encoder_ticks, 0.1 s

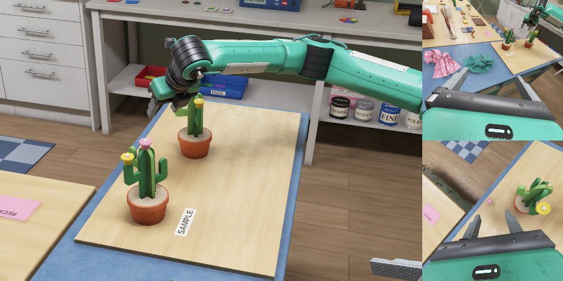R joints 95 29 -83 73 -123 99 86, 788 -270 203, 39 -40 -83, -74 -67 -2, 56. L joints -10 67 54 138 -78 71 4, 415 356 301, 71 -54 -45, -60 -80 1, 110. Torso joints 573. Base. Camera 546 796 750, 10 -86 -50, -99 -13 3
3131,2378,1107,2876,644,3170,3029,56,1931,2809,2659,3618,1164,2861,2096,110,573,0,0,2048

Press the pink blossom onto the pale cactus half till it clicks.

3105,2328,1087,2725,615,3134,3035,56,1931,2809,2659,3618,1165,2862,2096,110,573,0,0,2048
